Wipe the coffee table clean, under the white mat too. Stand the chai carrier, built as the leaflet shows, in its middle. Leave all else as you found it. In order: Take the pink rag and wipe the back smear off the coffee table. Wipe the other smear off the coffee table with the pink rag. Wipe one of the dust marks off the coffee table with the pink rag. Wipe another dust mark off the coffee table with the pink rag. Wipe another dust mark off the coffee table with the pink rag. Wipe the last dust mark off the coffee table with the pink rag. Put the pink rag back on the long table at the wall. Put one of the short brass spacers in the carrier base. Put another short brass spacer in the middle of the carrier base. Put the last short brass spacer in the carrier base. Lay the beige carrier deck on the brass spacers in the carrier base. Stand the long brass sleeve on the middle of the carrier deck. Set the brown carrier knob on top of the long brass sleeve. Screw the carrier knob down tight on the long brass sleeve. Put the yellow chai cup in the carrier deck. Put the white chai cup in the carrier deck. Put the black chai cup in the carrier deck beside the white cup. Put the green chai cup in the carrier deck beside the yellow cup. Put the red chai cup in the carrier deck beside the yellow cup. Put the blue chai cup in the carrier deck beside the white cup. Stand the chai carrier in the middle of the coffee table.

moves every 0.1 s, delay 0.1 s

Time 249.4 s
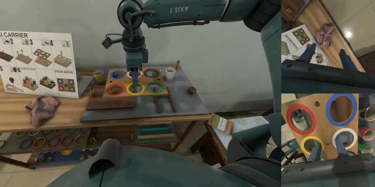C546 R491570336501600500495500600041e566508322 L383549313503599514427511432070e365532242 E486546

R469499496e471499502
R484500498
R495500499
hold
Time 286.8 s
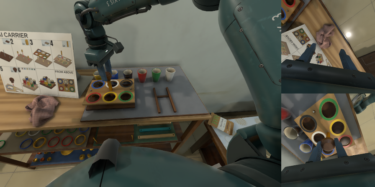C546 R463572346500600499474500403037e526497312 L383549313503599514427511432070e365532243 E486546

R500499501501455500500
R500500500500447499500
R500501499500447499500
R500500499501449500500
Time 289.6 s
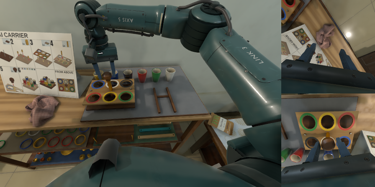C546 R463572346500600500407500464048e535521326 L383549313503599514427511432070e365532242 E486546

R500500500501452500460
R500500500500469500460
R500500500500489500460
R500500500500498500463
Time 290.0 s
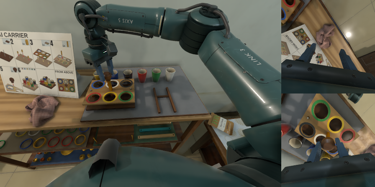C546 R463572346500600500448500415037e535523326 L383549313503599514427511432070e365532242 E486546

hold
hold
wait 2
R500500500500523500500
R500500500500545500500
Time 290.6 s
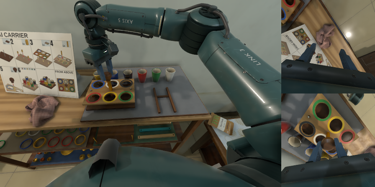C546 R463572346500600500445500416036e535523326 L383549313503599514427511432070e365532242 E486546

R500500500500552500500
R500500500500553500500e499493498
R500500500499553501500
R500500500499552501500
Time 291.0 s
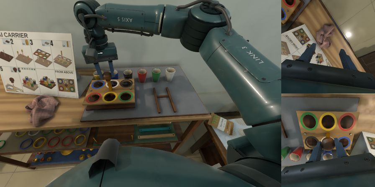C546 R463572346500600500402500480036e535521326 L383549313503599514427511432070e365532243 E486546

R500500500500552501500
R500500500500553501500e500492498
R500500500500552501500
R500500500500552501500
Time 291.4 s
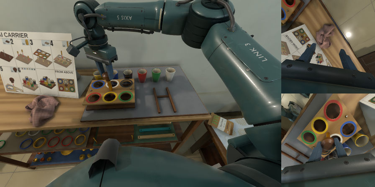C546 R463572346500600500423500564036e534517325 L383549313503599514427511432070e365532242 E486546

R500500500500552501500
R500500500500552501500
R500500500500552500500e499490496
R500500500500553500500
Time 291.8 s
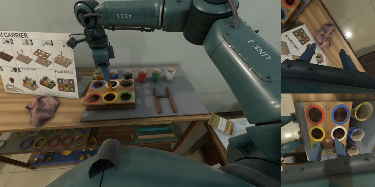C546 R463572346500600500493500600036e534514324 L383550313503599514427511432070e365532242 E486546

R500500500500552500500
R500500500500552501500
R500500500500553501500
R500500500499553501500
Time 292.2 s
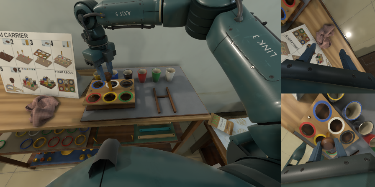C546 R463572346500600501559499581036e534512323 L383550313503599514427511432070e365532242 E486546

R500500500499552501500e497490494
R500500500499552501500
R500499500499552501500
R500499500500552501500
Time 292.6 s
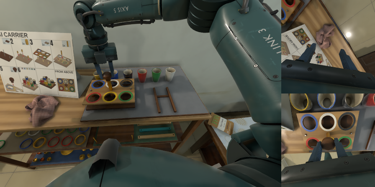C546 R463572346501600500600499504036e532507320 L383549313503599514427511432070e365532243 E486546

R500499500500553501500
R500499500500553501500
R500499501500552501500
R500499501500552501500e495488492
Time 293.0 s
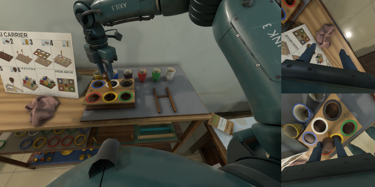C546 R463572346501600500579499439036e531504318 L383549313503599514427511432070e365532243 E486546

R500499501500552501500
R500499501501553501500
R500499501501552500500
R500499501500548500500
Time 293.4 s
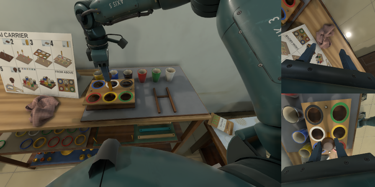C546 R463572346500600499511499401036e528500314 L383550313503599514427511432070e365532242 E486546

R500499501500531500500
hold
hold
hold
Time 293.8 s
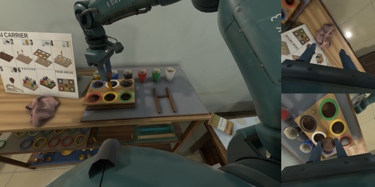C546 R463572346500600499474500403036e526498312 L383550313503599514427511432070e365532242 E486546

R500499501501477500512
R500499501501454500500
R500500500500447500500
R500501499500447499500
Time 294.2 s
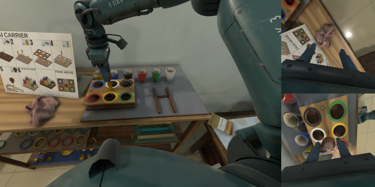C546 R463572346500600500517500402048e528499314 L383549313503599514427511432070e365532242 E486546

R500500499500447499500
R500500500500447500500
R500500500501447500500
R500500499501447500500
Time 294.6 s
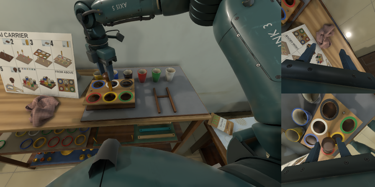C546 R463572346500600500584500445048e531504318 L383550313503599514427511432070e365532242 E486546

R500500500500447500500e502506504
R500501500500447499500
R500500500501447499500
R500500500500448500500
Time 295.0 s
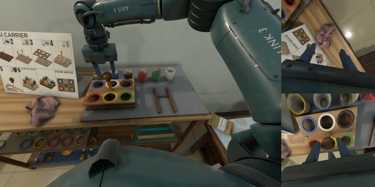C546 R463572346500600500594500533048e533508321 L383549313503599514427511432070e365532242 E486546

R500500500500448500500
R500500500501448500500
R500500499501447500500
R500500500500447499500
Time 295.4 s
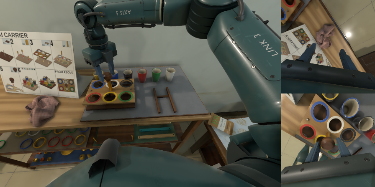C546 R463572346500600500541500591048e534513323 L383549313503599514427511432070e365532242 E486546

R500500500500448499500
R499501500500447500500
R500500500500447500500
R500500500501451500460e501502501
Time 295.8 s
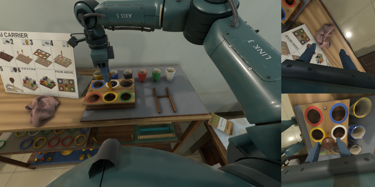C546 R463572346500600500462500593048e534517325 L383549313503599514427511432070e365532242 E486546

R500500500501469500460
R500500500500489500460
R500500500499498500462
hold
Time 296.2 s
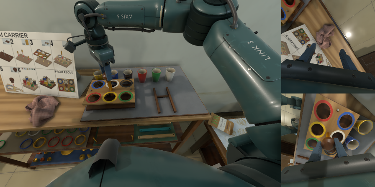C546 R463572346500600500438500578037e535516325 L383549313503599514427511432070e365532243 E486546

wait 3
R500501500
R500502500500504500500
R500502500500522500500
R500503500499541500500
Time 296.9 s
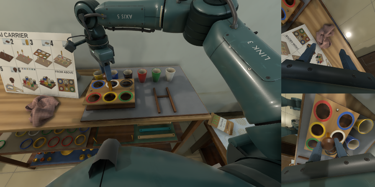C546 R463572346500600500450500586036e535516324 L383549313503599514427511432070e365532243 E486546

R500502500499550500500
R500502500499551500500
R500502500499551500500
R500502500499552500500
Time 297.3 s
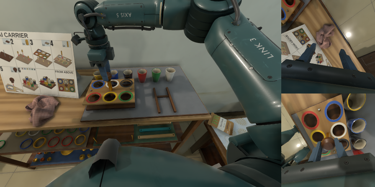C546 R463572346500600500513500599036e534514324 L383549313503599514427511432070e365532243 E486546

R500502500499552500500
R500502500499551501500e498490495
R500502500499551501500
R500502500499551500500
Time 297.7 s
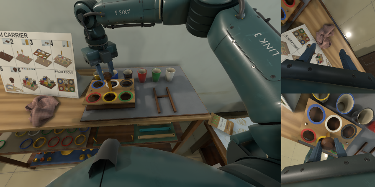C546 R463572346500600500579500561036e533511322 L383549313503599514427511432070e365532243 E486546

R500502500499552501500
R500502500499551501500
R500502500499551501500
R500502500500551501500
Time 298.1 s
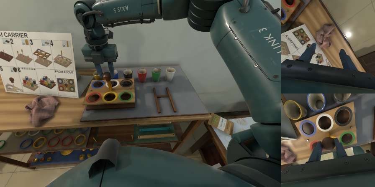C546 R463572346500600500599500488036e532507320 L383549313503599514427512432070e365532243 E486546

R500502500500551500500
R500502500499548500500e495490493
R500501500500530501500
hold
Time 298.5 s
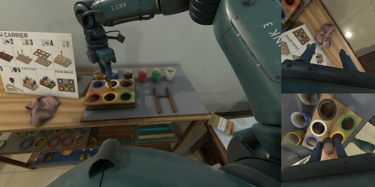C546 R463572346500600500568500427036e530504317 L383549313503599514427511432070e365532243 E486546

R500501500500503500500
hold
R500501500500504500500
R500501500500515500500
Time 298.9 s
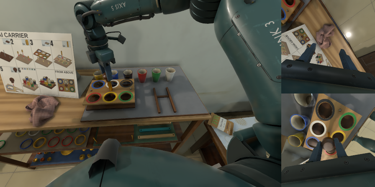C546 R463572346500600500565500424036e530503317 L383550313503599514427511432070e365532243 E486546

R500501500500524500500
R500501500500518500500
hold
R500501500500503501500
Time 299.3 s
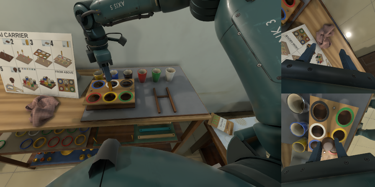C546 R463572346501600500546500411036e529502316 L383550313503599514427511432070e365532242 E486546

hold
hold
R500501500500501500516
hold
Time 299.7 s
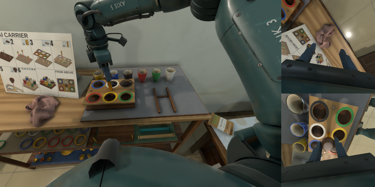C546 R463572346500600500545500411036e530502316 L383550313503599514427511432070e365532242 E486546

hold
hold
R500499500500497500500
R500499500500477500500
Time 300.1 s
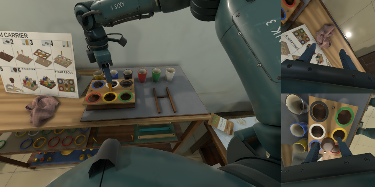C546 R463572346500600500546500411052e530502316 L383549313503599514427511432070e365532242 E486546

R500500500500456500500
R500501501500448499500
R500500500501446499500
R500500500501446500500
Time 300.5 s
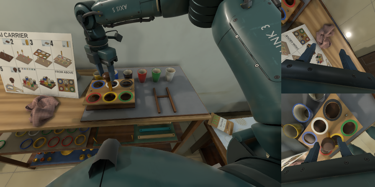C546 R463572346500600500590500456052e531505318 L383549313503599514427511432070e365532242 E486546

R500500500500446500500
R500500500500446499500
R500500500500446500500
R500500500500446500500e503506503
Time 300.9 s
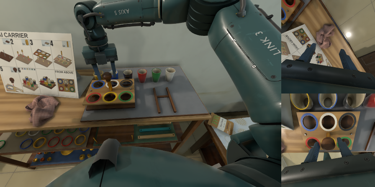C546 R463572346500600500593500537052e533509321 L383550313503599514427511432070e365532242 E486546

R500500500501446500500
R500500500501446500500
R500501500500446499500
R500500500500446499500
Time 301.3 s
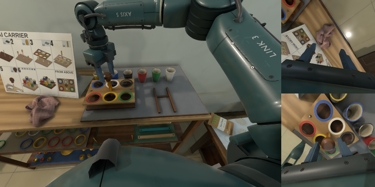C546 R463572346500600500536500593052e534513323 L383549313503599514427511432070e365532242 E486546

R500500499500446500500
R500500500501446500500
R500501500501445500500
R500500500500445500500
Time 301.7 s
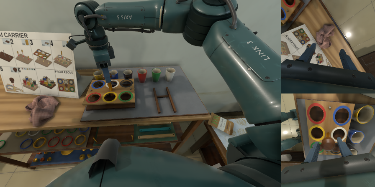C546 R463572346500600500456500590052e534517325 L383549313503599514427511432070e365532242 E486546

R500497500500449500500e500502501
R500485501500469500500
R498472501500490500518
R495464505501498499500
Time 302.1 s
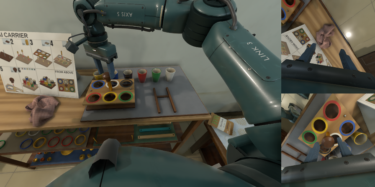C546 R463568346500600500413500550052e535517325 L383549313503599514427511432070e365532242 E486546

R492463510502498499500
R489472513505494499500
R488483516509489498500
R486490519510487497500
